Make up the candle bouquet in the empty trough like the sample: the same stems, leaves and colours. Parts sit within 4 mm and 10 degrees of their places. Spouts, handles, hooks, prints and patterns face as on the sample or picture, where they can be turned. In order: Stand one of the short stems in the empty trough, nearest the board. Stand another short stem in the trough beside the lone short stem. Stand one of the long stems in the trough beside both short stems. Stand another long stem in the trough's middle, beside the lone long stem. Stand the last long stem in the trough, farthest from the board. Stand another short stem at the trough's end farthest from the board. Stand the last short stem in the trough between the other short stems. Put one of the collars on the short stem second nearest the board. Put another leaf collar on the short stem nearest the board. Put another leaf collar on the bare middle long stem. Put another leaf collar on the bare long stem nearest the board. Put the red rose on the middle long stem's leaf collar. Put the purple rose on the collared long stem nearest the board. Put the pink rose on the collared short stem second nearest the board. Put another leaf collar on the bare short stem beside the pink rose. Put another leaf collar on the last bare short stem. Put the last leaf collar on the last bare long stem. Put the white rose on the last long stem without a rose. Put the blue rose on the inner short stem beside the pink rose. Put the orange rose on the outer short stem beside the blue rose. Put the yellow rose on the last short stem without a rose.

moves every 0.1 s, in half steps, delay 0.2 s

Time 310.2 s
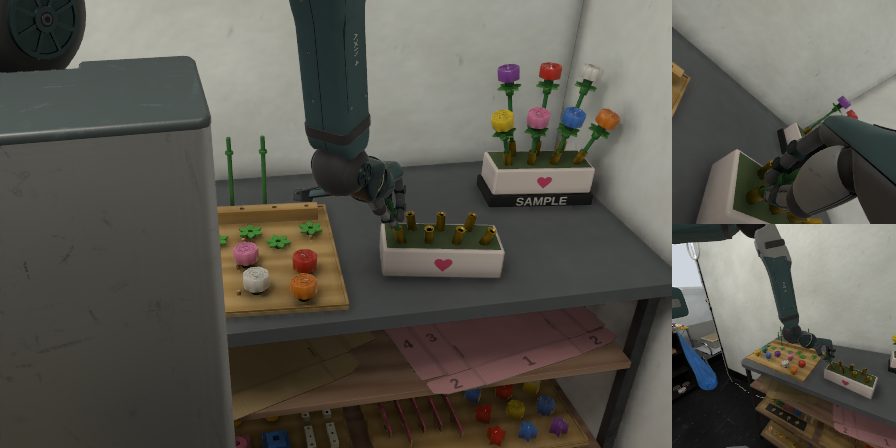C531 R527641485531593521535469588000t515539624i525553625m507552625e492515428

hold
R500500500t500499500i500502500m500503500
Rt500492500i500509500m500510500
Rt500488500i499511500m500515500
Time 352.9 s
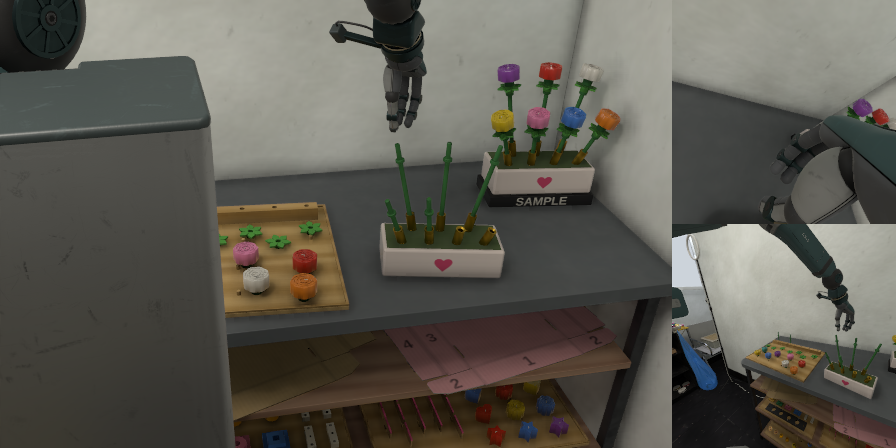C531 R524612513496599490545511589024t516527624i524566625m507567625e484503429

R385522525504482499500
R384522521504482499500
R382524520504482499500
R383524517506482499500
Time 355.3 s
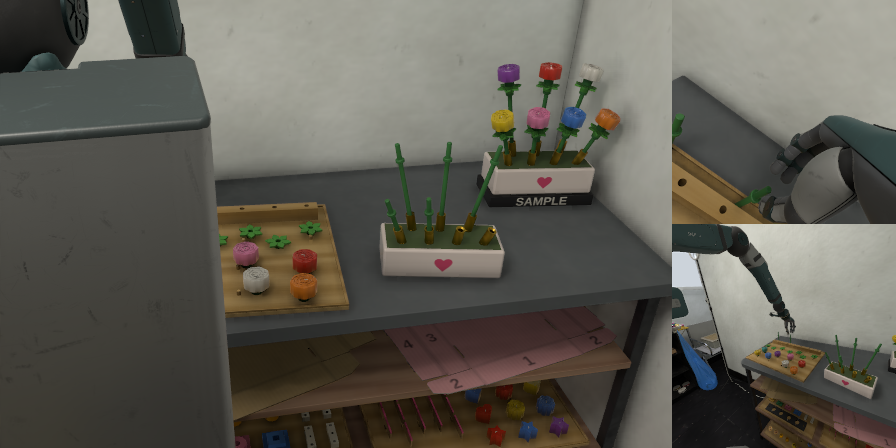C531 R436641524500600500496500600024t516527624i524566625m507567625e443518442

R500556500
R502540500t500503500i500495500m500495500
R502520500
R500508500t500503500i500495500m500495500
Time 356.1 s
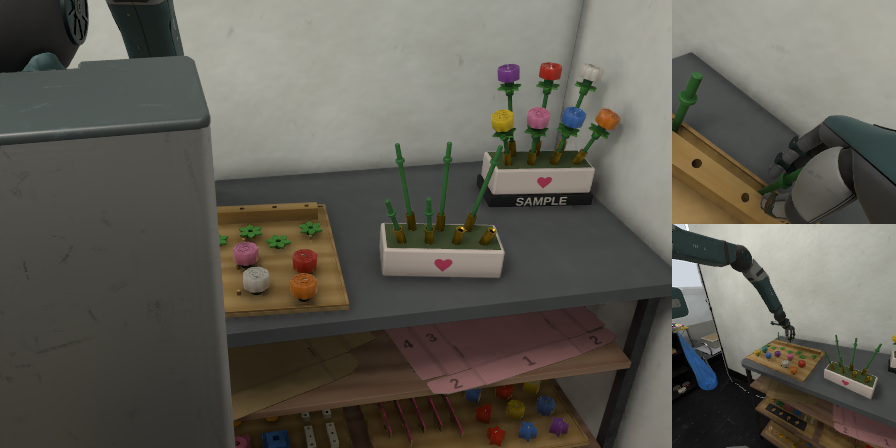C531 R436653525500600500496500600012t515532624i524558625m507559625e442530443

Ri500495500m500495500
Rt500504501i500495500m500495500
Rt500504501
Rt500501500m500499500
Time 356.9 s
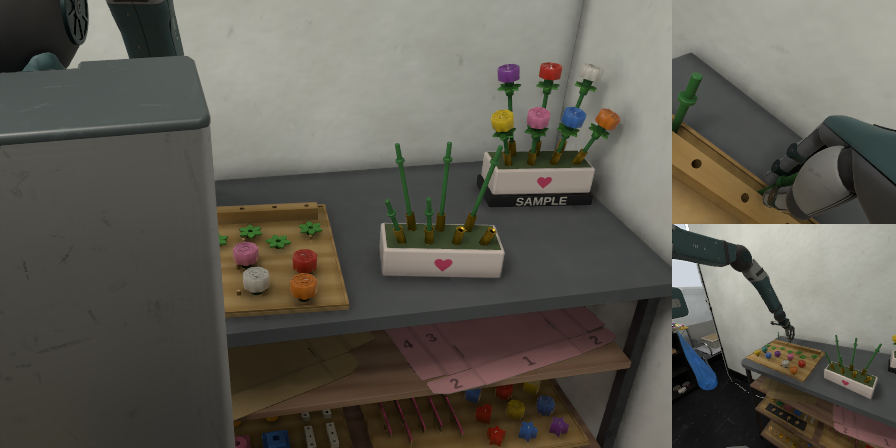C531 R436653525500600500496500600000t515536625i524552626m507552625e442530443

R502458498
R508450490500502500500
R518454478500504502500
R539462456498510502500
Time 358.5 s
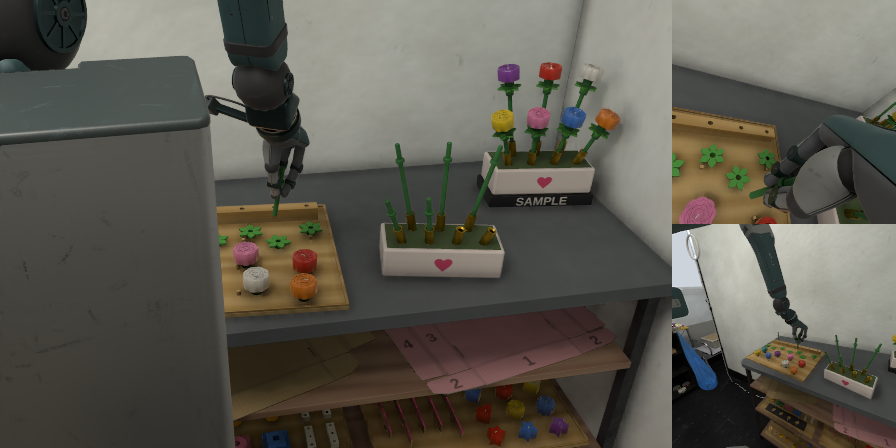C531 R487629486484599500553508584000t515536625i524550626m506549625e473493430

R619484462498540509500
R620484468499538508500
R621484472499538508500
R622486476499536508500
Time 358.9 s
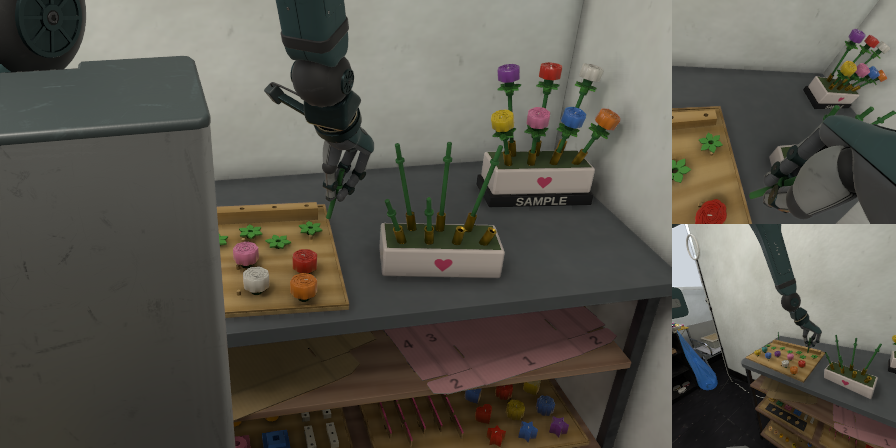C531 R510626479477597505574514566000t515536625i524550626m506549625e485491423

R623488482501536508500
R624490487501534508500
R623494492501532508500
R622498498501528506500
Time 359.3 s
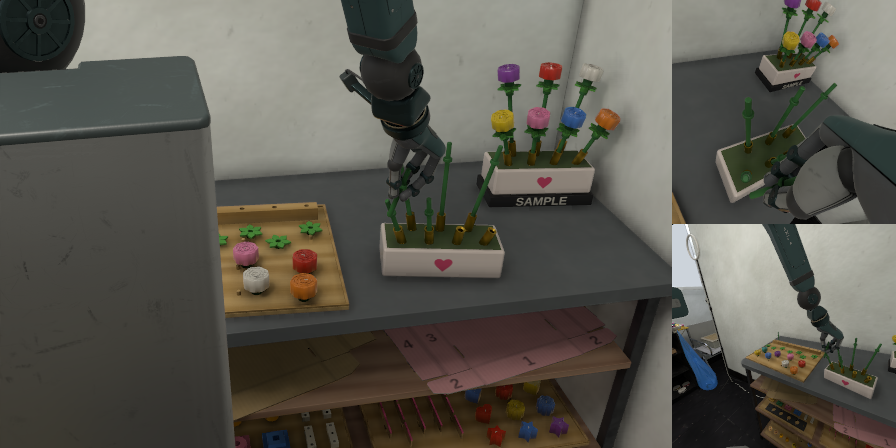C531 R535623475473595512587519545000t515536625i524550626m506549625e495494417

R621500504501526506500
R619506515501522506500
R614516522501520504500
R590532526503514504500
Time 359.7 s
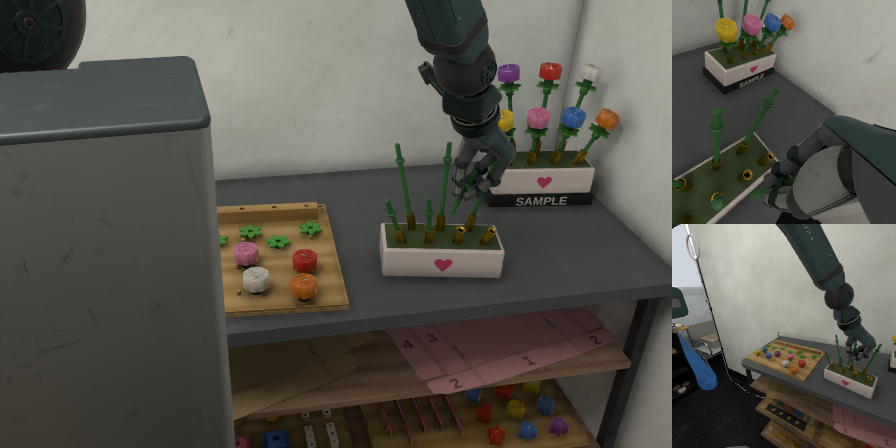C531 R559623477471594518593524528000t515536625i524550626m506549625e505504414

R564544529502510502500
R530542521
R506530511
R496514503
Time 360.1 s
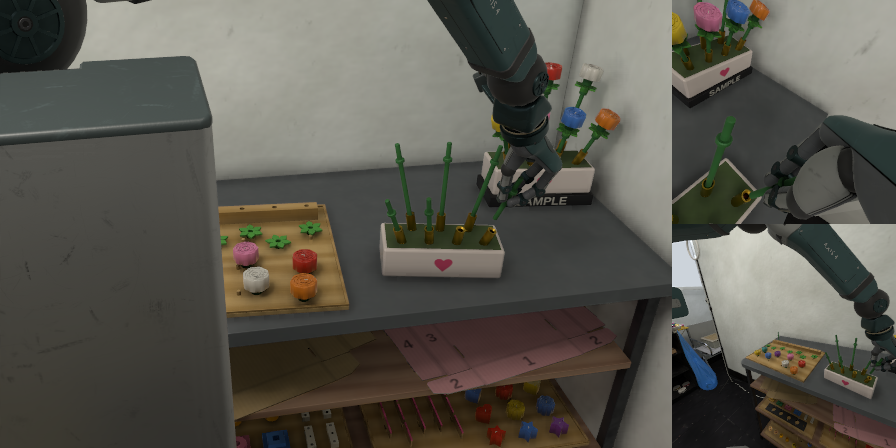C531 R573631482470593521594526521000t515536625i524550626m506549625e509523414

R496506501
hold
hold
R500502502494492501500
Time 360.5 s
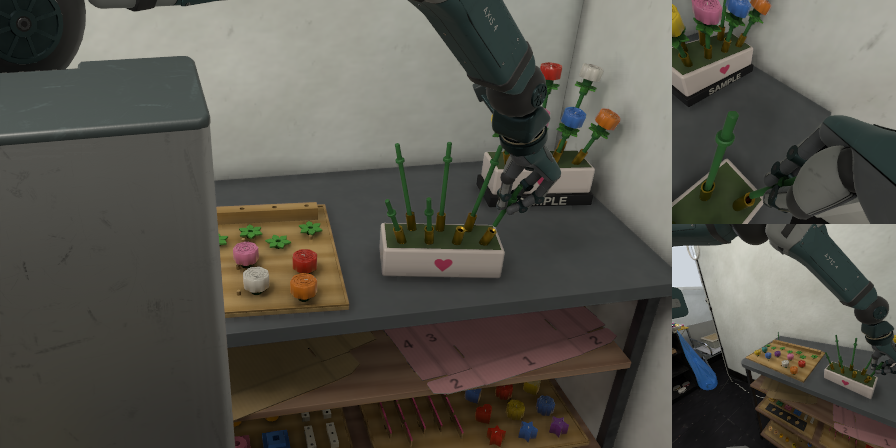C531 R573633483470593521594525521000t515536625i524550626m506549625e509525415

R501504506488484500500
R499506506490486502500
R498506502496494501500
R498506502
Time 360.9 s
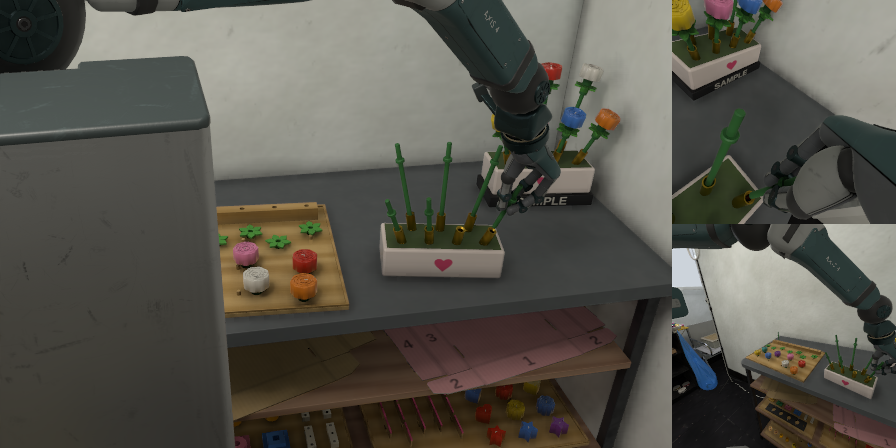C531 R573634483468594514592528527000t515536625i524550626m506549625e509529415

R496508501
R494512503
R494514503
R493518505500498500500
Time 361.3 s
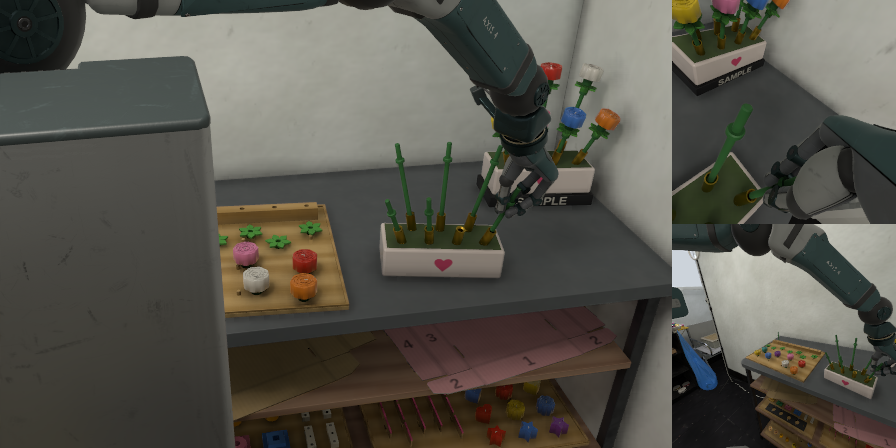C531 R572635484468594514592528527000t515536625i524550626m506549625e509531415

R493522505
R493522505
R495518505
R496510503502500498500
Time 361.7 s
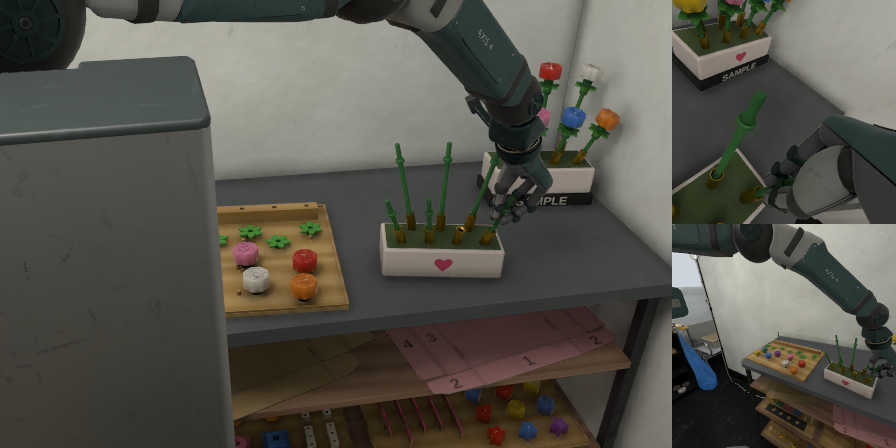C531 R571640485468594513592528528000t515536625i524550626m506549625e508535416

hold
hold
hold
Rt500504499m500499500
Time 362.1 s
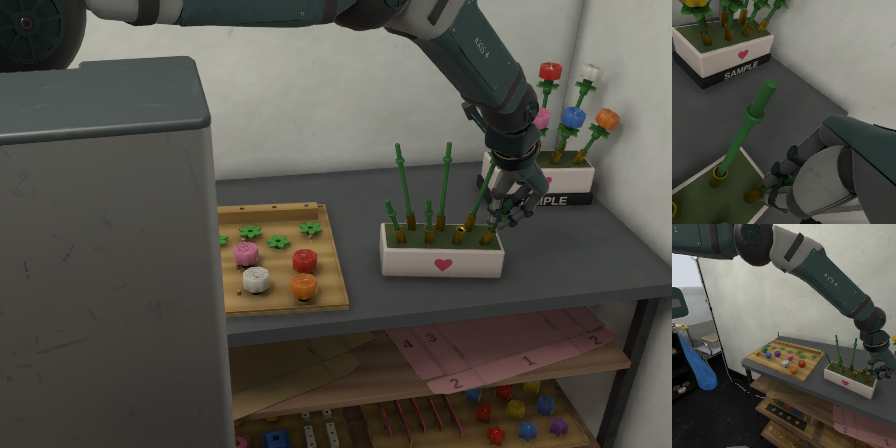C531 R570641485468594514592527528000t515536625i524550626m506550625e508535416

R498500500t500501500i500499500m500499500
R498502500t500499500i500501500m500501500
Rt500497500i500504501m500503500
Rt500495500i500506501m500506500
R500496500t501486499i500520499m500520500
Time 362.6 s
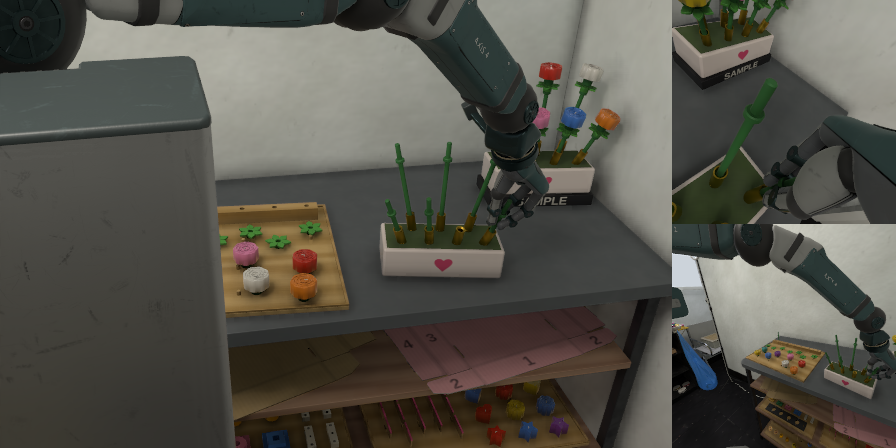C531 R570641485468594514592527528001t514534625i524551626m506551626e508536416

R507478495t501491499i500518497m500520499
R514454489500502500500t500496499i500515498m500511499
R519432484500504500500i500504500m500502500
R515420481t500503500i500499501m500496500
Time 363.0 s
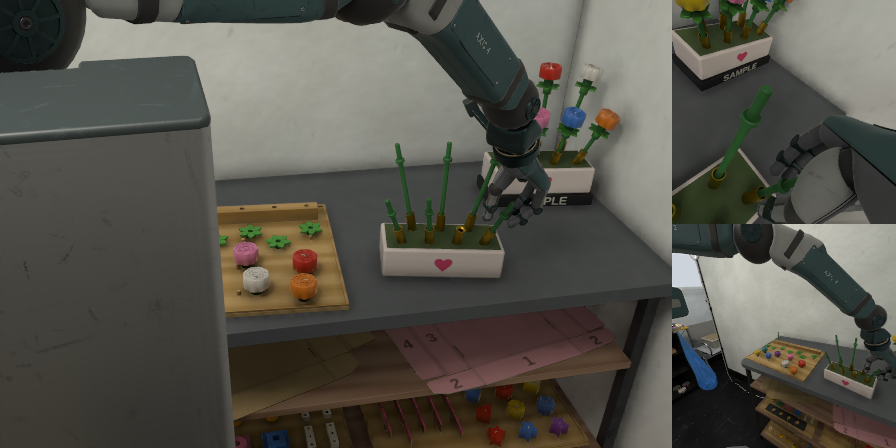C531 R572637484469594514592527528030t515525624i524568624m506570625e508531415

R482426479500498500500i500496500
R441442480500492498500t500504500i500501500m501500500
R406462487499484496500t500501500i500501500m500501500
R389476492497480496500i500499500m500499500
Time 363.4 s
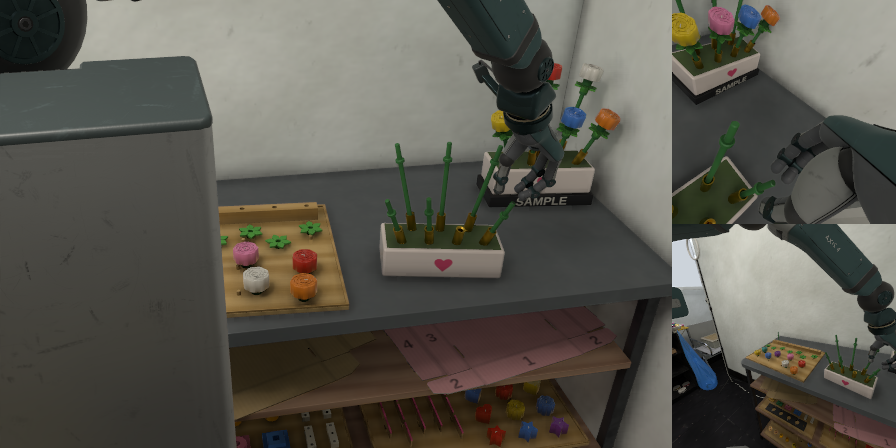C531 R568623480470594514592526529024t515528624i524567625m506567625e507512414

R382488497497478496500t500499500m500499500
R379494504499476496500
R377498508499474494500
R378500512499472494500
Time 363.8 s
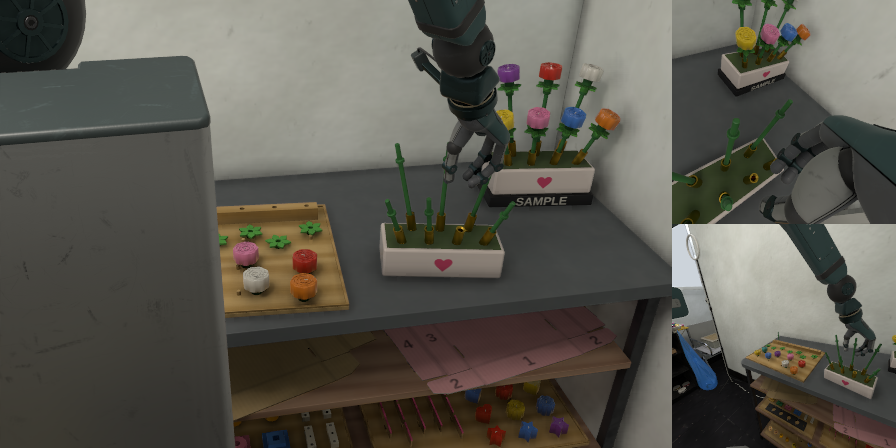C531 R545619479471595509588522543024t515528624i524567625m506567625e498496416

R379502514499470494500
R379504516499468494500
R378504520501468494500
R378506522501466494500
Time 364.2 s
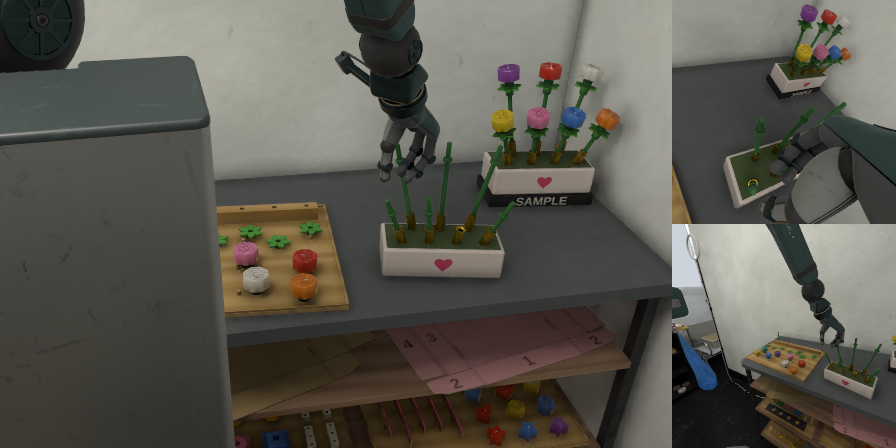C531 R521619481475597503577518561024t515527624i524567625m506567625e488489420

R378508524501466494500
R379510526501464494500
R379510530503464493500
R380510532503464493500
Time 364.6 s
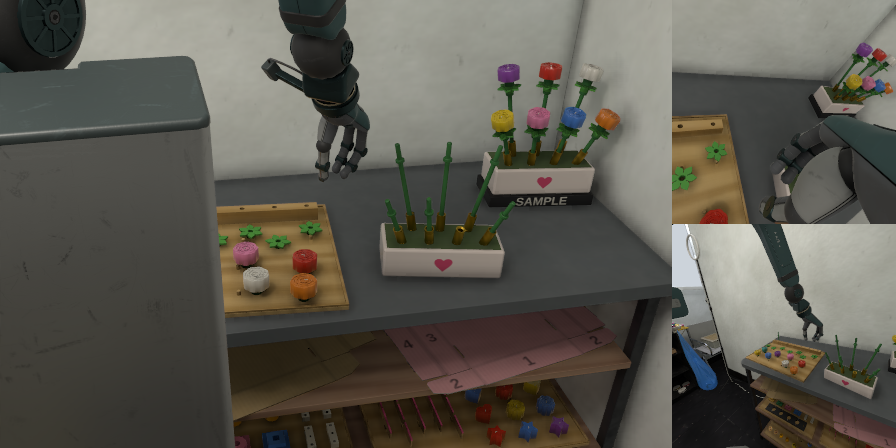C531 R497621486480598498561514578024t515527624i524567625m506567625e476488425

R378510533503464493500
R380510532503464493500
R383512536505464493500
R383512538505466493500
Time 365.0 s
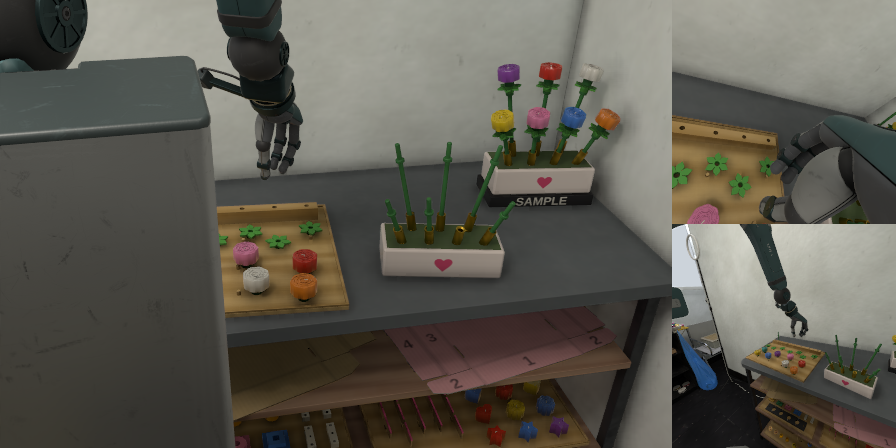C531 R473623492486599495539510591024t515527624i524567625m506567625e464489431

R383512540505466493500
R381514540505468495500
R384514542505468495500
R386516543505470495500
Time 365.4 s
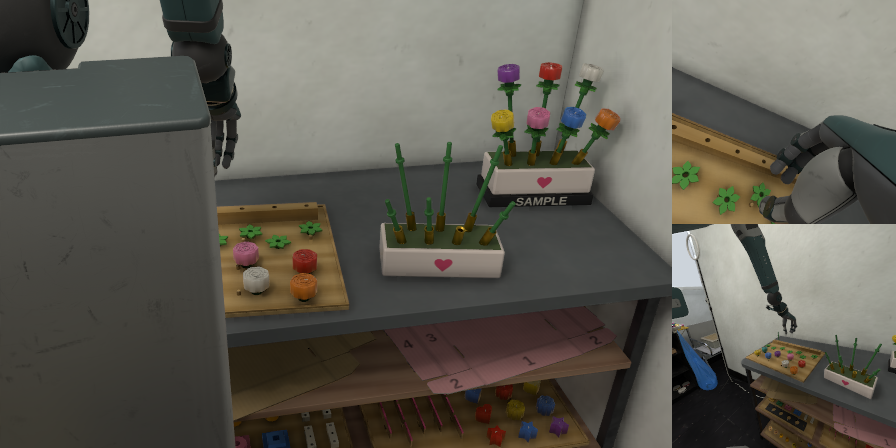C531 R450626501492600496516505599024t515527624i524567625m506567625e451493435

R389516547505472495500
R389518547503472495500
R389518551503474495500
R394520552506476497500
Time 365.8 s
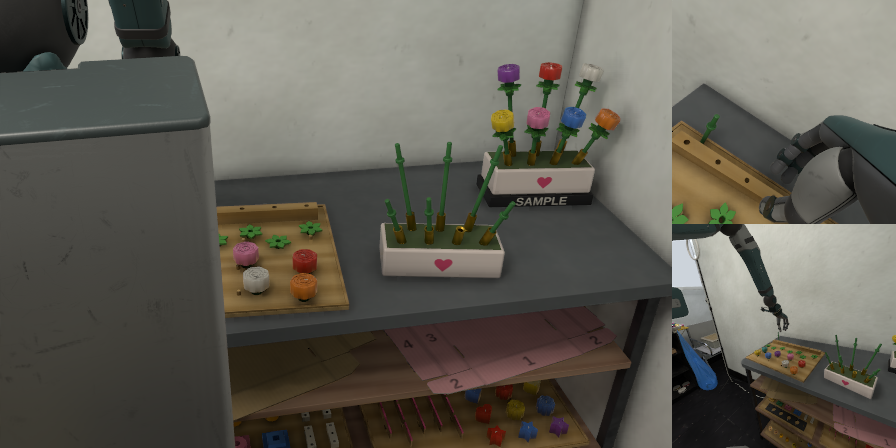C531 R428629510497600497495503600024t515527624i524567625m506567625e439501438

R405522548506480497500
R422524541504484497500
R450524527502490500500
R474520515
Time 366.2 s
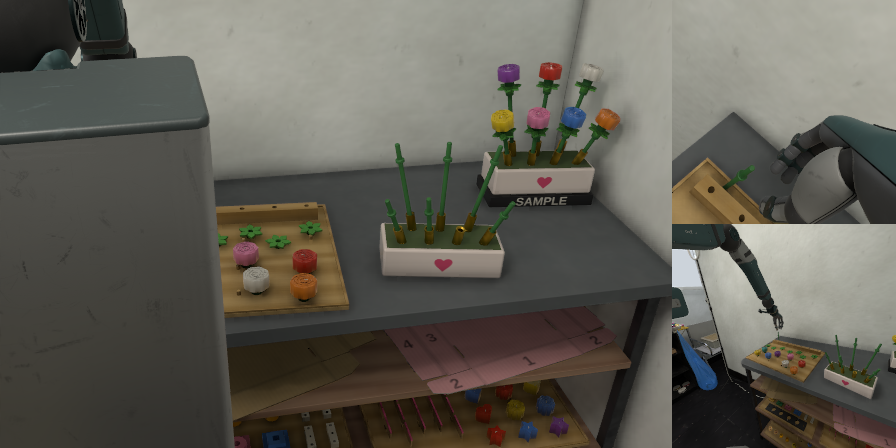C531 R409634521500600499480501598024t515527624i524567625m506567625e429512440

R491512506
R498504500
hold
hold
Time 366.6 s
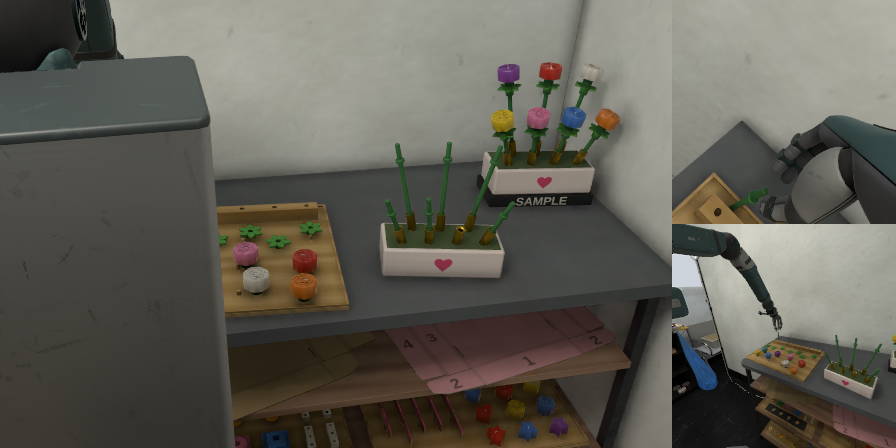C531 R405637523500600500479500598024t515527624i524567625m506567625e428517440

R500518500
R500540500
R500560500
R500566500
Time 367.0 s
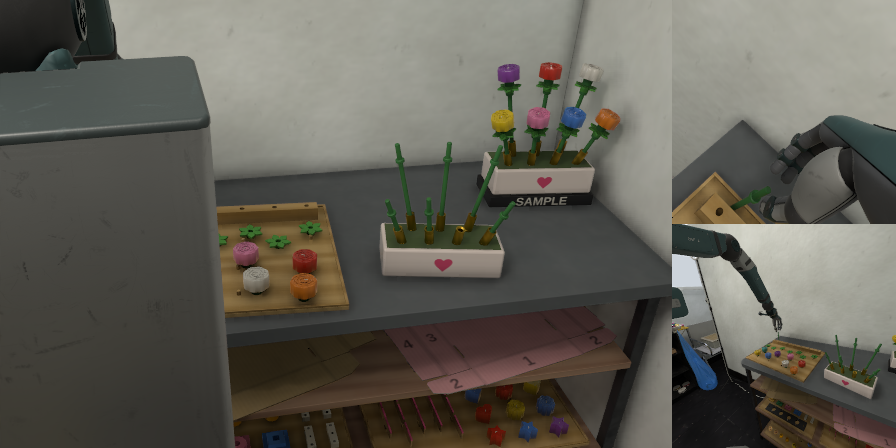C531 R405641522500600500479500598024t515527624i524567625m506567625e427520440

R500556500
R500538500t500505500i500496500m500496500
R500520500
R502508500i500495500m500495500
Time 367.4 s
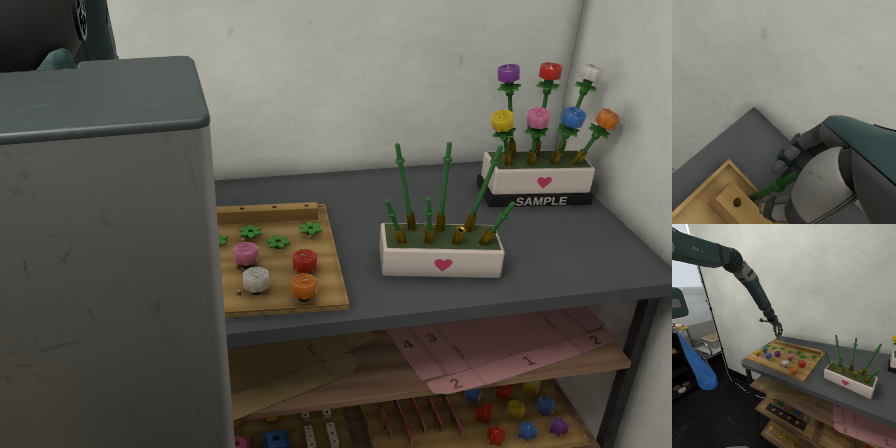C531 R405652523500600500479500598022t515528624i524566625m506566625e427531441

Rt500504500i500495500m500495500
Rt500504500i500495500m500495500
R500500500t500504500i500495500m500495500
Rt500504500i500495500m500495500
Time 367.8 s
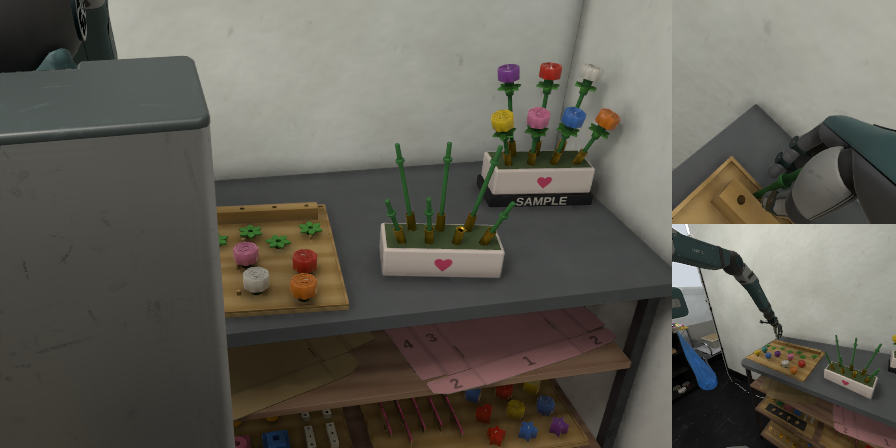C531 R406653523500600500479500598010t515534624i524559625m506559625e427532441

Rt500504500i500495500m500495500
Rt500504500i500495500m500495500
Rt500505500i500495500m500496500
Rt500502499i499499499m500500499
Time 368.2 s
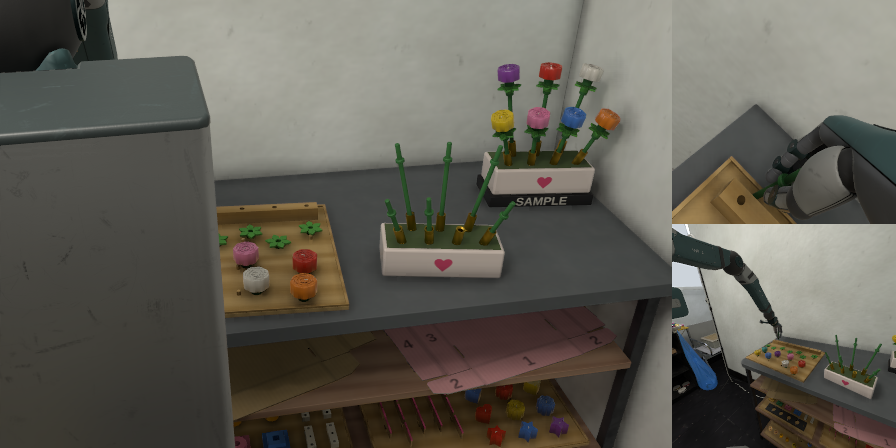C531 R405653523500600500479500598001t515538625i524554626m506554625e427532441

hold
Rm500500499
R500496500t500503499i500498500m500498500
R500476500
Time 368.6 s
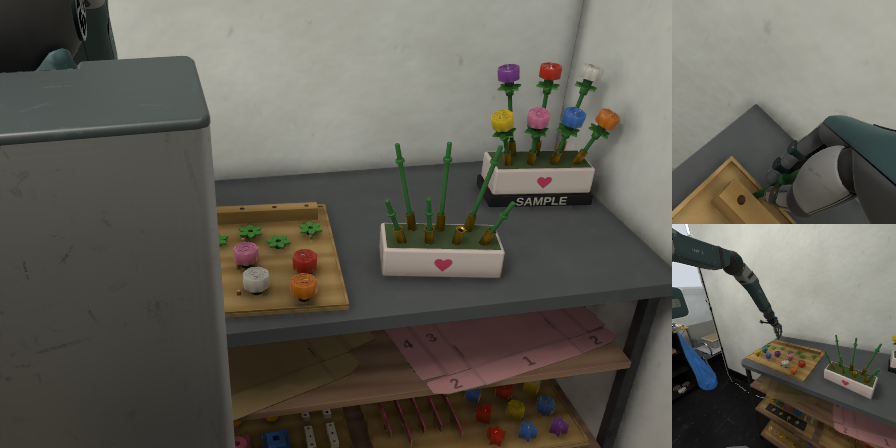C531 R405653523500600500479500598000t515539624i524554625m506554625e427532441

R502456500
R511446496500502500500
R527450491500506500500
R558452483500512502500
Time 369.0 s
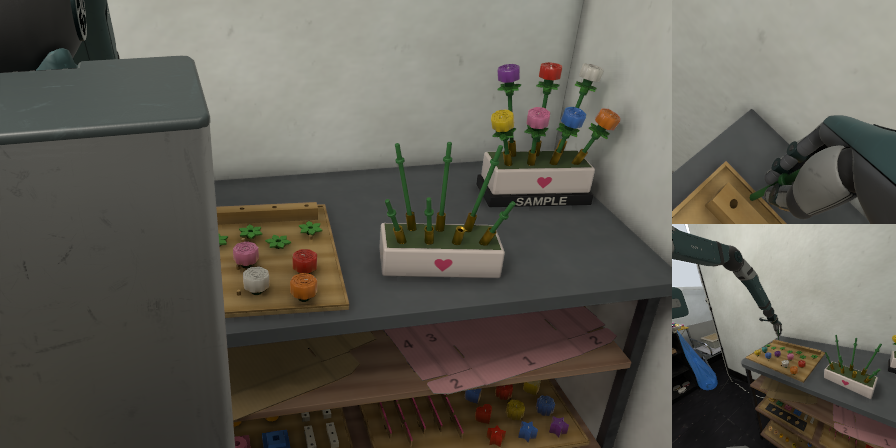C531 R406646522500600500479500598000t515539624i524553626m507553625e428524441

R587454476500516502500
R604456469500520502500
R608458468499524504500
R610460468499526504500
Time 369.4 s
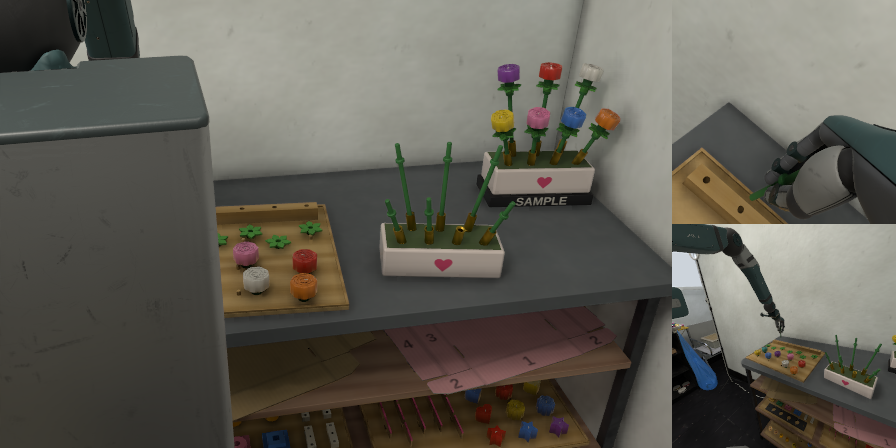C531 R422636517498600501489499599000t515539624i524553626m507553625e435511440

R612462467499526504500
R614464467501526504500
R616464467501526504500
R616466467501528504500
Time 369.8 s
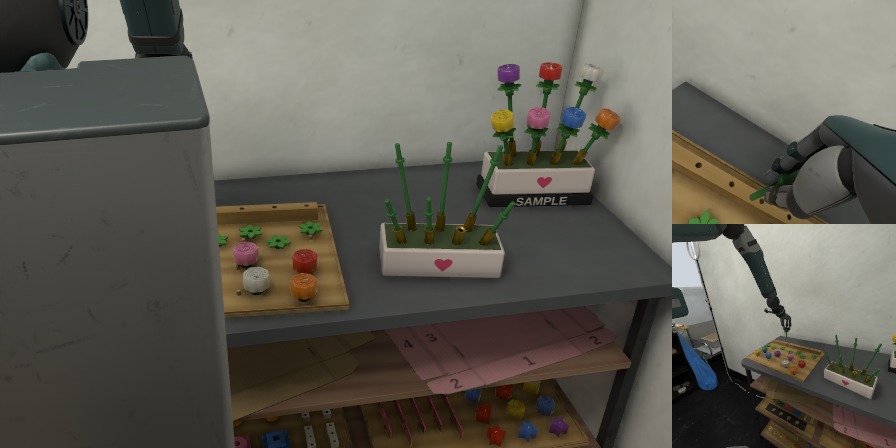C531 R444628510495600502508499600000t515539624i524553626m506553625e447499437

R616468467501528504500
R616470467501528504500
R616470467501530504500
R616470467501530506500
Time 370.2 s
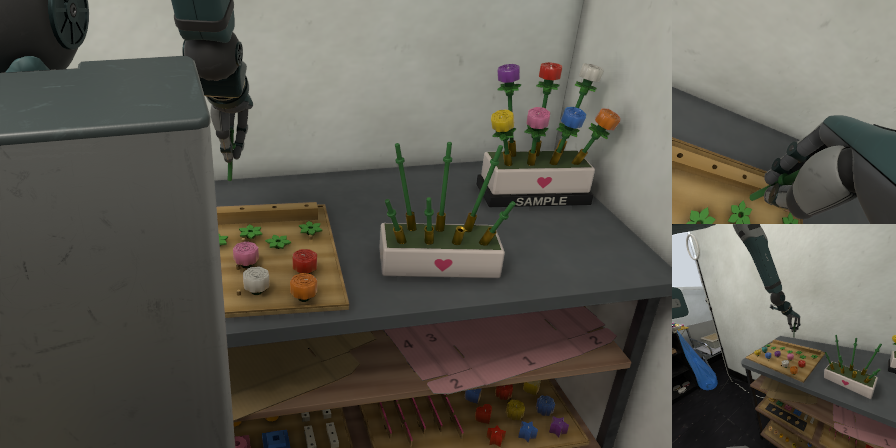C531 R466621503492600504528498596000t515539624i524553626m506553625e459491433

R616472467503530506500
R618474466503530504500
R618476466503530504500
R618478466503530504500
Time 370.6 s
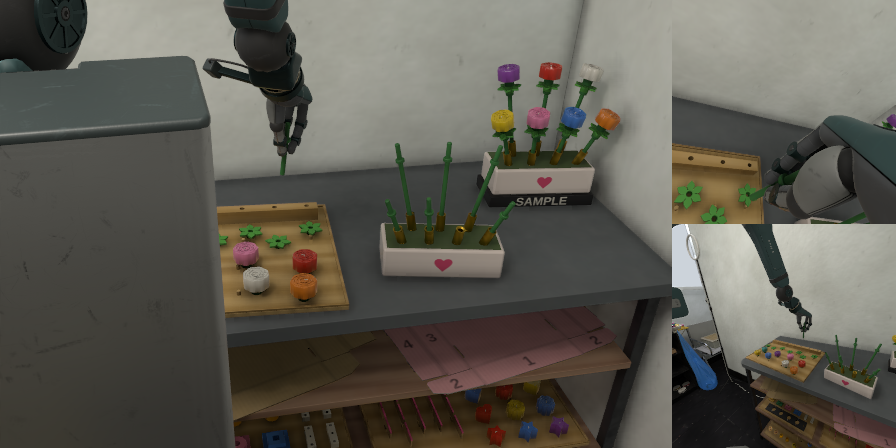C531 R490615497490599508548498587000t515539624i524553626m507553625e470486427

R618480466503530504500
R618482466503530504500
R620486466503530504500
R620492468503528504500
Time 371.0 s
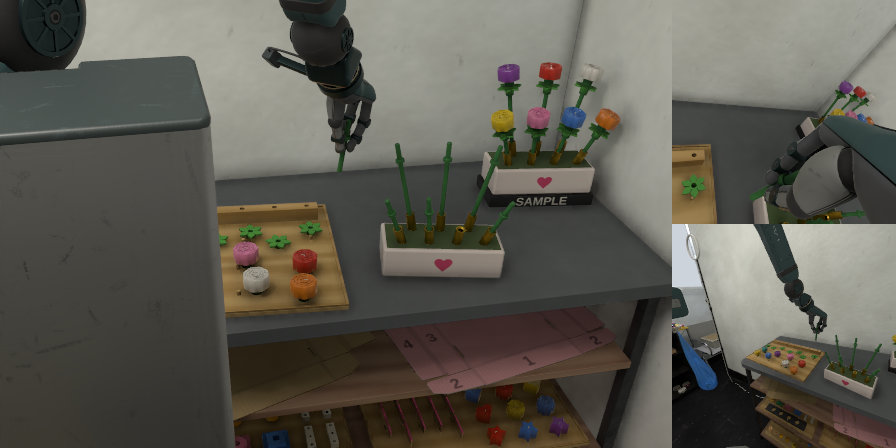C531 R513611490489599512566498575000t515539624i524553626m507553625e481484421

R620498468503528504500
R619508470504526501500
R617522472504524501500
R608544478502522502500
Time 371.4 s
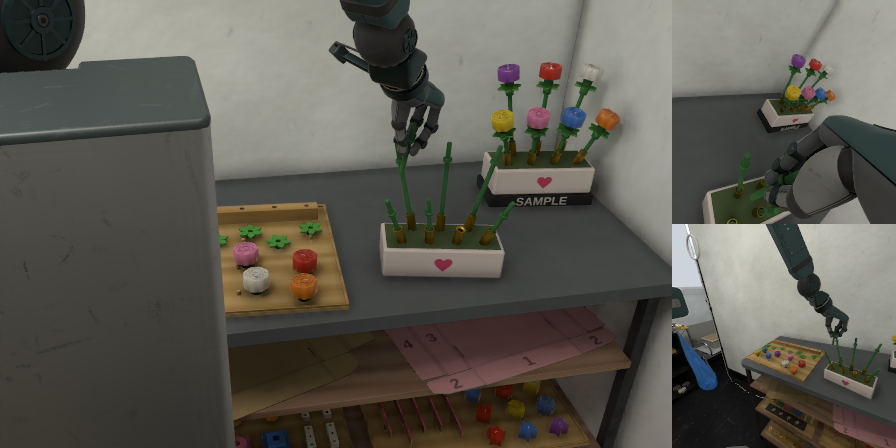C531 R537611484489598517580498560000t515539624i524553626m507553625e491487416

R593564485502518502500
R562580497502512500500
R534584506502506500500
R510564508
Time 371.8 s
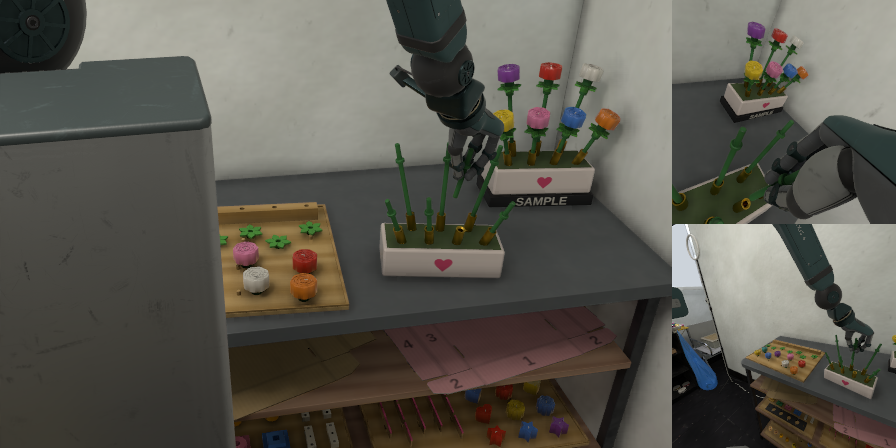C531 R556622481490597520587499550000t515539624i524553626m507553625e501501416

R501540506
R498518502
hold
hold
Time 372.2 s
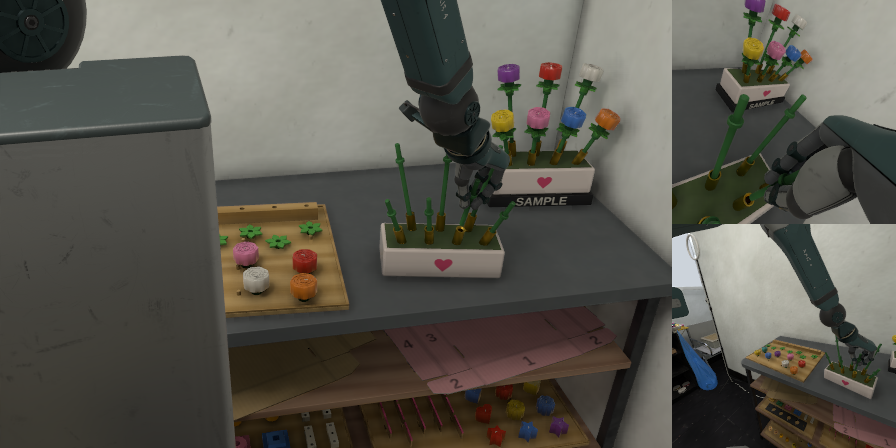C531 R557632483490597521587499549000t515539624i524553626m507553625e503511418

R498504500500498498500
R498508500499496496500
R498510502
R498510502
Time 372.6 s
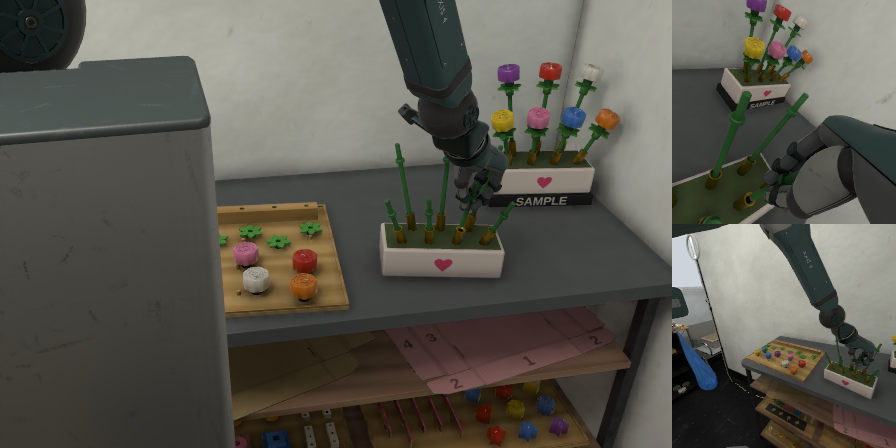C531 R557633483491597520586498550000t515539624i524553626m507553625e503511418

R498512502
R498514502
R497520505500498498500
R497524505
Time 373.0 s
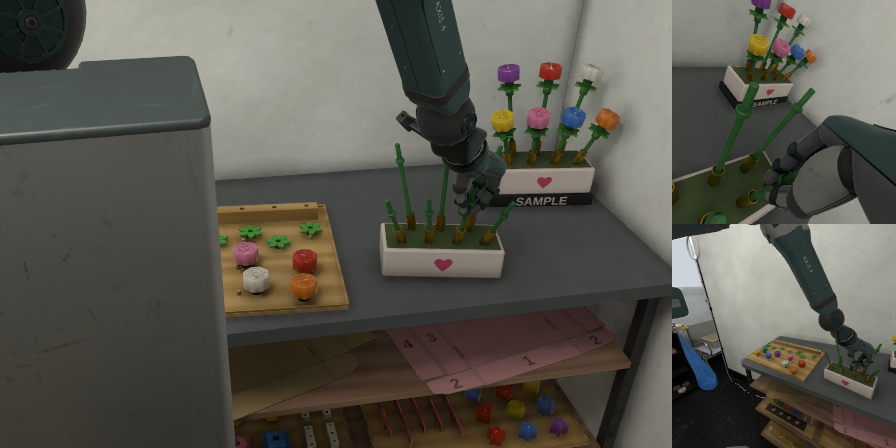C531 R557636483491597520586497551000t515539624i524553626m507553625e504514418

R497522505
R499518504
hold
R498502500500500500500
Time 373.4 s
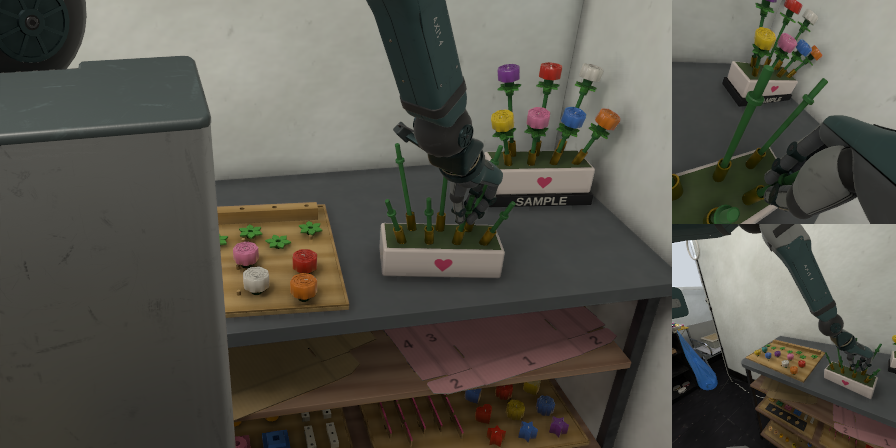C531 R556640484491598520586497552000t515539624i524553626m507553625e504518419

hold
R500500500
Rm500499499
R500502500t500499500i500502500m500503500
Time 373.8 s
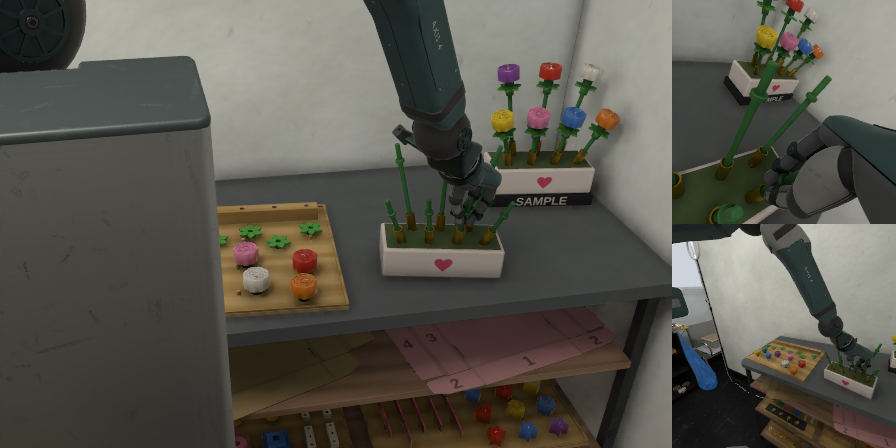C531 R556640484491598520585497552000t515539624i524553626m507553625e504518419

Rt500492500i501511501m500510500
Rt500488500i500510499m500514500
Rt500489500i499512499
Ri499507499
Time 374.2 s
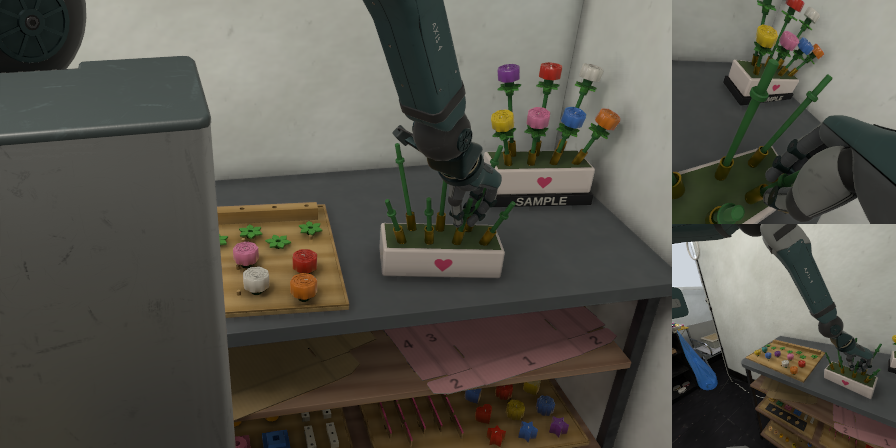C531 R556641484491598520585497552014t515532624i525561626m507562625e504518419

R500496500
R501478496
R504456491500502500500
R505434485
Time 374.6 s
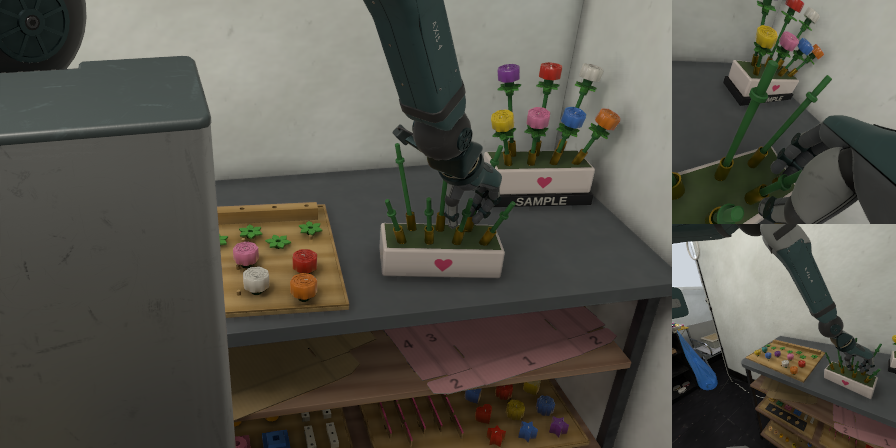C531 R556639484491598520586497552027t515526624i524568625m507568625e504517419

R500426480500502500500t500494500i500506500m500506500
R474434470498498500500t500492500i500508500m500508500
R443452464498494498500
R414470463496488499500
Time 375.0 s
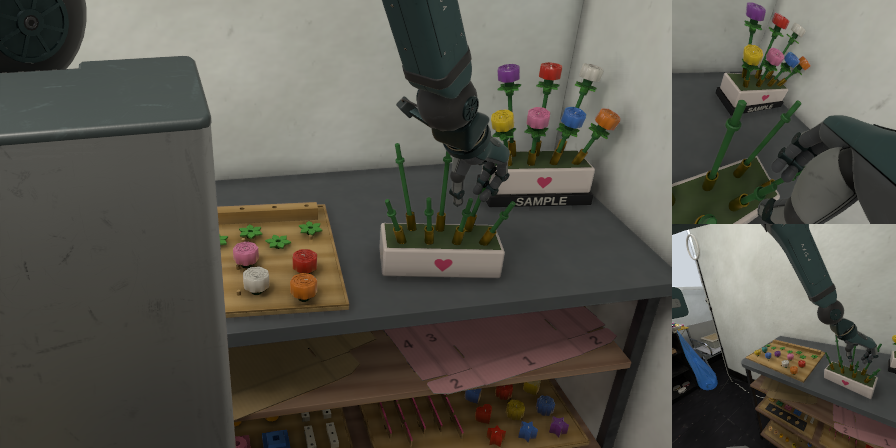C531 R555625480492598520586497551036t515521624i524573625m507573625e502503416

R395484471496484499500
R387496484494480499500
R384504499493476497500
R385512517493472497500
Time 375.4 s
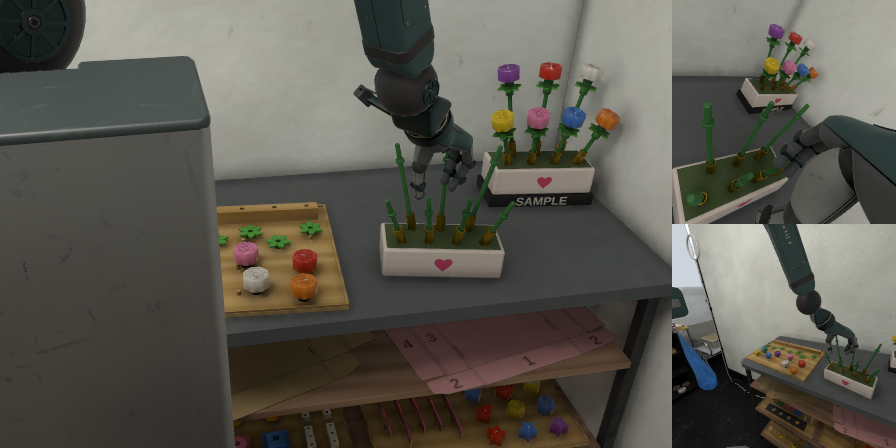C531 R535621474492598517580497560042t515518624i524576625m507576625e495491416

R388520533493470497500
R396526552495470497500
R404530566495470497500
R417536578495470497500
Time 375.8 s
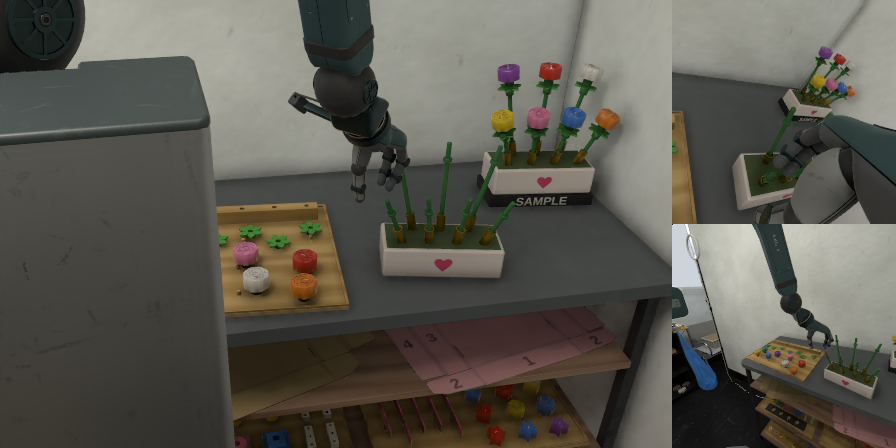C531 R513625479491599511566497575042t515518624i524576625m507576625e485491423

R428542584495472497500
R441550588495476497500
R450556591497478496500
R461568586497482496500
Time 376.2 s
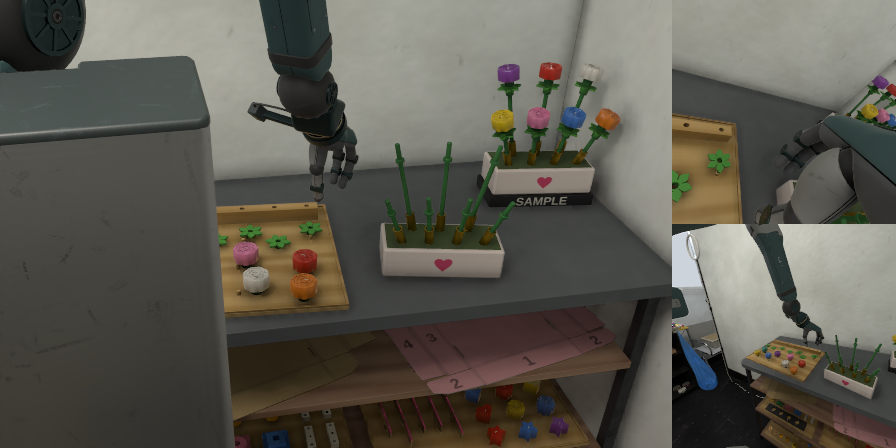C531 R499634496492600505550499587042t515518624i524576625m507576625e477502432

R472576578499484496500
R482580558499488496500
R491576538
R497558519500498500500
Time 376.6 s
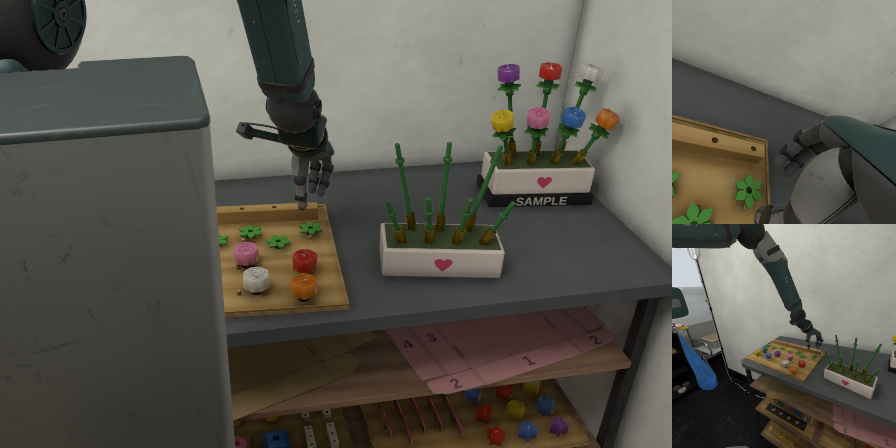C531 R493649511495600502539500592042t515518624i524576625m507576625e473521438

R499536506
R500516502
hold
hold
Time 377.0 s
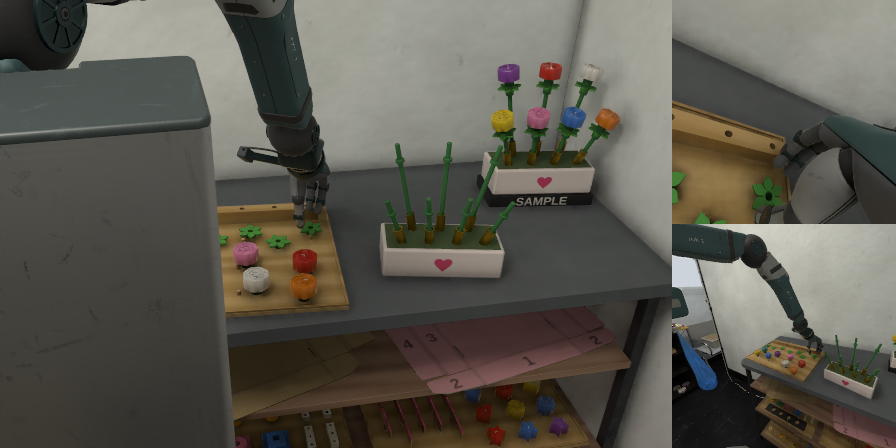C531 R492657514495600502538501592042t515518624i524576625m507576625e472531439

hold
R502518500
R502536500t500506500i500496500m500495500
R500532498
R500514500i500496500m500495500
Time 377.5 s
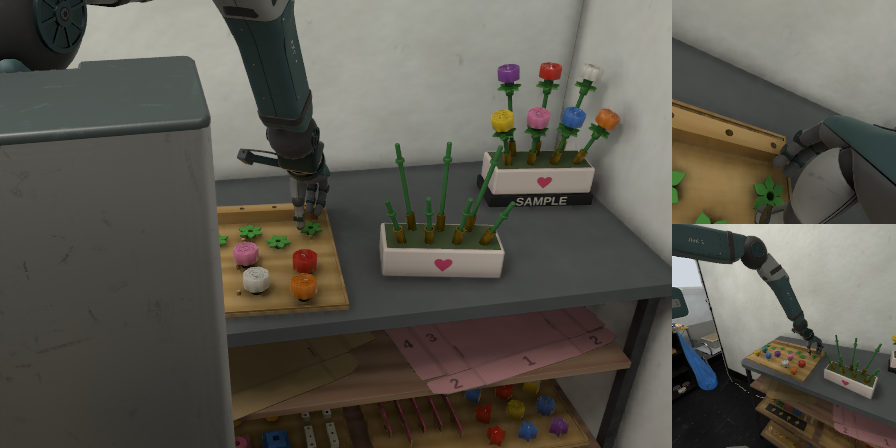C531 R492660514495600502538500592042t515518624i524575625m507575625e472535438

Rt500499500i500501500m500495500
Rm500495500
Rt500502500i500499500m500499500
Rt500503500i500498500
